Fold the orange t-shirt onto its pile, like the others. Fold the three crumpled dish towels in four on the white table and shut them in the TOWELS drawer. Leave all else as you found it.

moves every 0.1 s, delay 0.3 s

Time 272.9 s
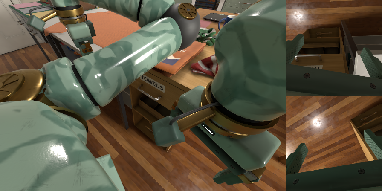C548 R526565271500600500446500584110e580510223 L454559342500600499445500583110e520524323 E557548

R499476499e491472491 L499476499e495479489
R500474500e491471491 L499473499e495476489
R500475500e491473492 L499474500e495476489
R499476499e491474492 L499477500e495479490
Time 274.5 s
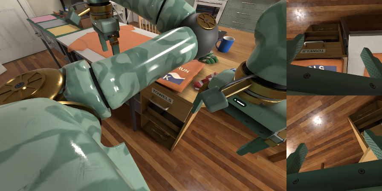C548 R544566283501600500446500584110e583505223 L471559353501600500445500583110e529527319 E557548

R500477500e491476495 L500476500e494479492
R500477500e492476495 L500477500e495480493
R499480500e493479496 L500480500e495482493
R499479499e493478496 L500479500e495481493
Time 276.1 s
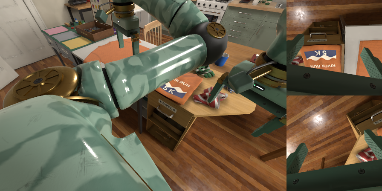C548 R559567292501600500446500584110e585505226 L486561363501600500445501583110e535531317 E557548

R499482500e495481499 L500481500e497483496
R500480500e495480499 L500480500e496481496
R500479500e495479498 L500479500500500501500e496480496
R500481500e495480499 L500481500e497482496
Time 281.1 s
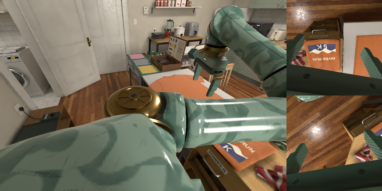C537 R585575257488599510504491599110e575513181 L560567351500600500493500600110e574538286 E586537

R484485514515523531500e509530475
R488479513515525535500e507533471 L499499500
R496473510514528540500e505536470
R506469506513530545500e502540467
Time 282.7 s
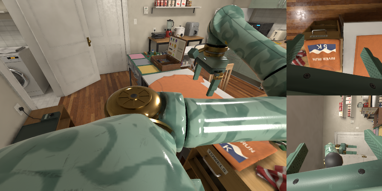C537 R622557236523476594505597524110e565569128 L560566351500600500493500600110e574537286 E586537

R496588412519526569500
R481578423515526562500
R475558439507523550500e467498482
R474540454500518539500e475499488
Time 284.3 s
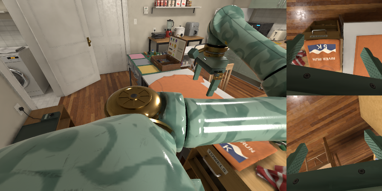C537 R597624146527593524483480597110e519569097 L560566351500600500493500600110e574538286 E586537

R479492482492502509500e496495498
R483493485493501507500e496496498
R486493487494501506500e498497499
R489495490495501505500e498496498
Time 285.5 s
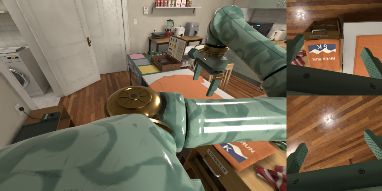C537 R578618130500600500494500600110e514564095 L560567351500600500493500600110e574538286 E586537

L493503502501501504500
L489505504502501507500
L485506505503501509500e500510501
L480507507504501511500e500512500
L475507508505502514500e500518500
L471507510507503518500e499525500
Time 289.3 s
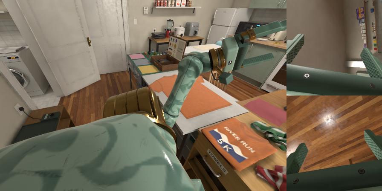C537 R578618130500600500494500600110e514564095 L590520330590466473543578546110e518606330 E586537

L509590488528508539500e478466535
L500593495525508538500e481465530
L489591503523508537500e483466526
L480584510521507534500e486467522
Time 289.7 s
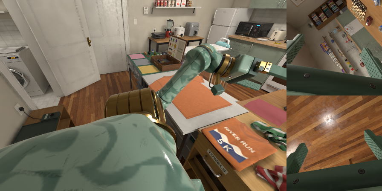C537 R578618130500600500494500600110e514564095 L595549321587529461512565575110e509594347 E586537

L473575516519506532500e489469518
L468565520517505529500
L466554522516504526500
L465545522514504523500
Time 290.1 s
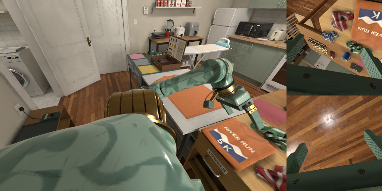C537 R578618130500600500494500600110e514564095 L590587322555578470495538592110e502581358 E586537

L467536522512503520500
L470528520510503517500
L474521517509502514500
L479515514507502511500
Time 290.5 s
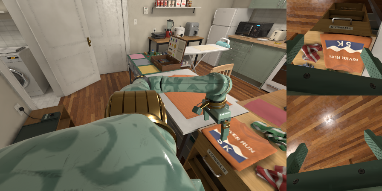C537 R578619130500600500494500600110e514564095 L576609331521597487492515599110e498571363 E586537

L486509510505501508500
L492505506
L496501502501500502500
hold
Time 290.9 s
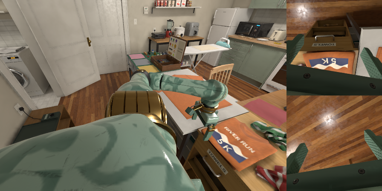C537 R578619130500600500494500600110e514564095 L566618338503600499494502600110e497564365 E586537

L500499500
hold
hold
B500502500
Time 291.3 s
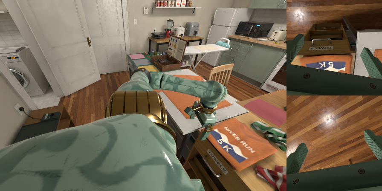C537 R578619130500600500494500600110e514564095 L565618339500600500494500600110e498563366 E586537

B500504501
B500508501
B500511502
B499515502
B499518503
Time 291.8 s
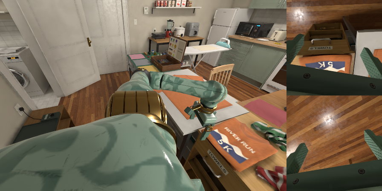C537 R578619130500600500494500600110e514564095 L565618339500600500494500600110e498563366 E586537

B499521503
B499524504
B499527505
B499530505
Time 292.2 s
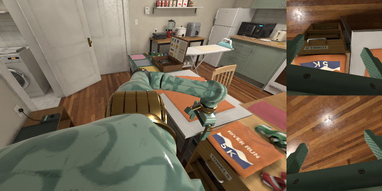C537 R578619130500600500494500600110e514564094 L565618339500600500494500600110e498563365 E586537

B499533505
B499536506
B499538507
B498541507
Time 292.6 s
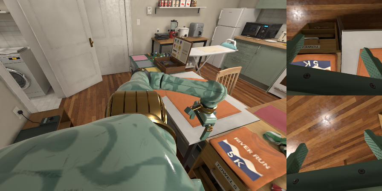C537 R578619130500600500494500600110e514564093 L565618339500600500494500600110e498563364 E586537

B498543507
B498546507
B498548508
B498549508
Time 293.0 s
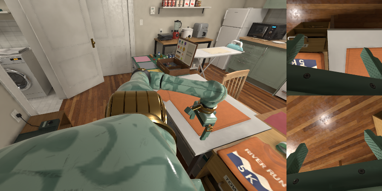C537 R578619130500600500494500600110e514564093 L565618339500600500494500600110e498563364 E586537

B498551508
B498553508
B498555509
B498555509
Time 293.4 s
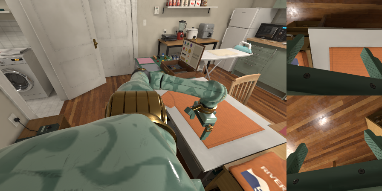C537 R578619130500600500494500600110e514564092 L565618339500600500494500600110e498563363 E586537

B498558510
B498558509
B497559510
B497558510
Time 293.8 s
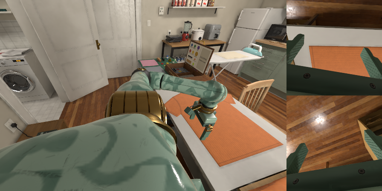C537 R578619130500600500494500600110e514564092 L565618339500600500494500600110e498563363 E586537

B498560510
B498560509
B498560510
B497560510
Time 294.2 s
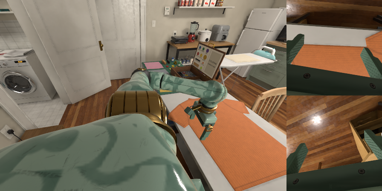C537 R578619130500600500494500600110e514564092 L565618339500600500494500600110e499563363 E586537

B497559510
B497560509
B498559509
B498557509
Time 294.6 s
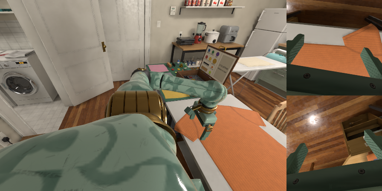C537 R578619130500600500494500600110e514564092 L565619339500600500494500600110e498563362 E586537

B498556510
B498555509
B498554509
B498553509
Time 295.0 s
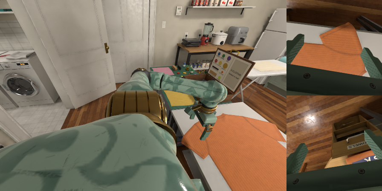C537 R578619130500600500494500600110e514564092 L565619339500600500494500600110e498563362 E586537

B498550508
B498548507
B498546507
B498544508
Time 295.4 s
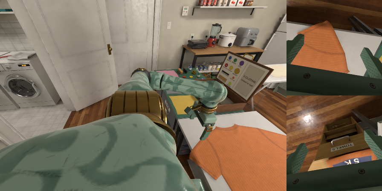C537 R578618129500600500494500600110e514564092 L565619339500600500494500600110e498563363 E586537

B498542507
B499540506
B499536506
B499534506
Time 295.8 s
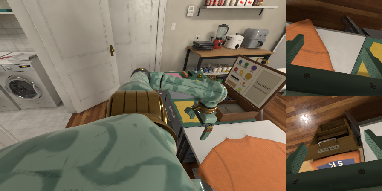C537 R578619130500600500494500600110e514564093 L565618339500600500494500600110e498563363 E586537

B499531505
B499528504
B499525504
B499522504
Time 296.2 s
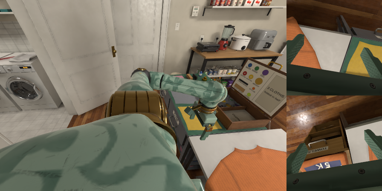C537 R578619130500600500494500600110e514564093 L565618339500600500494500600110e498563364 E586537

B499519503
B499516503
B500513502
B500509502
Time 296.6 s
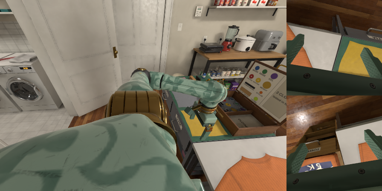C537 R578619130500600500494500600110e514564094 L565618339500600500494500600110e498563365 E586537

B500506501
hold
hold
hold
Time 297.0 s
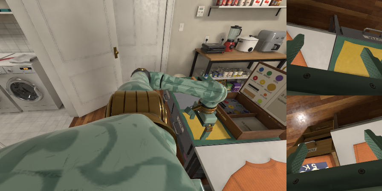C537 R578618129500600500494500600110e514564094 L565619339500600500494500600110e498563365 E586537

E499501
E487502
E465504
E434506
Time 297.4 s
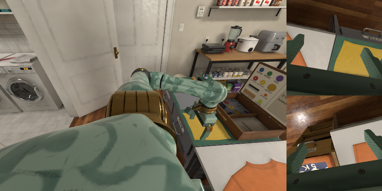C537 R578619130500600500494500600110e514564095 L565618339500600500494500600110e498563366 E586537

E403509
E374512
E354515
E341516
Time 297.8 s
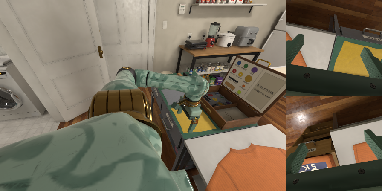C538 R593618144500600500478500597110e536564099 L546618348500600500477500597110e476563364 E577538

E337517
E343516
E358514
E382512
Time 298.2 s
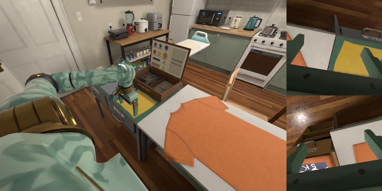C542 R626617214500600500426500567110e604563145 L470617354500600500426500567110e403561326 E542542

E412509
E447505
hold
hold
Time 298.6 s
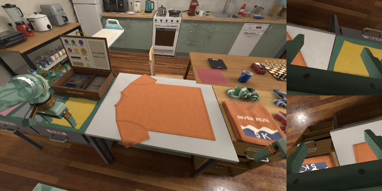C545 R614616287500600500401500514110e634562218 L406616317500600500401500514110e366560257 E508545

hold
hold
hold
hold
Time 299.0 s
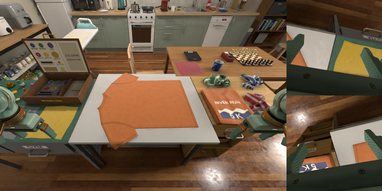C546 R605616302500600500400500501110e635561236 L395616304500600500400500501110e364560240 E500546

E500502
E500516
E500540
E500562
E500567
E500550
hold
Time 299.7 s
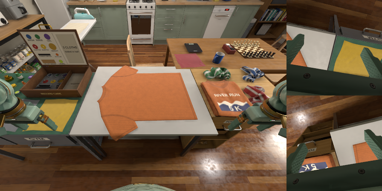C551 R605614303500600500400500501110e635560237 L395614306500600500400500501110e364558241 E500551

hold
hold
hold
hold
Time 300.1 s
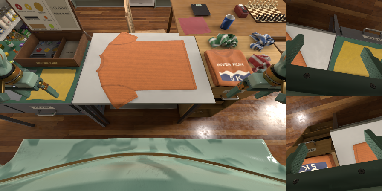C563 R605611306500600500400500501110e635557240 L395611309500600500400500501110e364555244 E500563

hold
R498500503500497500500 L505500501500503500500
R496499507500493500495 L510499502500507500495
R495499512500489500500 L516499504500511500500
R494499514500486500496 L519499506500514500496
R492499515500484500500 L521499507500516500500
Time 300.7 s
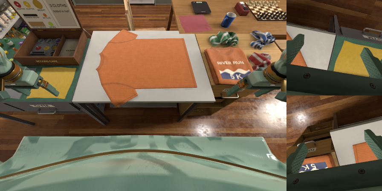C563 R605611307500600500400500500110e635557241 L396611309500600500400500503110e364556245 E500563

R492498516500485500496 L521499506500516500496
R492498516501485500500 L522499505500515500500
R492499515501485500497 L522499505500515500497
R492499514500485500500e489514516 L521499506500515500500
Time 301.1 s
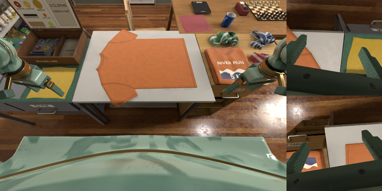C563 R603610312500600500402500481101e632562247 L403610311500600500402500522101e366561250 E500563

R493499515500485500496 L521499506500515500496
R492499515500485500500 L521499506500515500500
R492499515501485500497 L522499506500515500497
R493499515501485500500 L521498506500516500500e513512517
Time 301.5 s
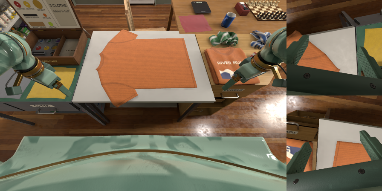C563 R599610319500600500408500460094e628568254 L413610313499600500410500543094e370566256 E500563

R493499515500485500496 L521498505499516500496
R492499515500485500500 L521499505500515500500
R492498515501485500496 L521499506500515500496
R493498515501485500500e487508515 L521499506500515499500
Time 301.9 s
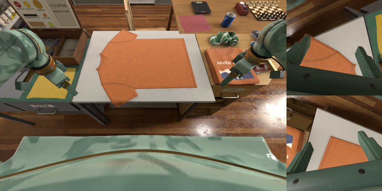C563 R596610326500600500420500441087e624572261 L422610316499600500422499562087e375571263 E500563

R493498515500485500497 L522499506500515500497
R492499515500485500500 L522499505500515500500e510500518
R492499515501485500496e492498514 L521499505500515500496e509496518
R492499515501485500500e493497514 L521499505500515500500e510498517
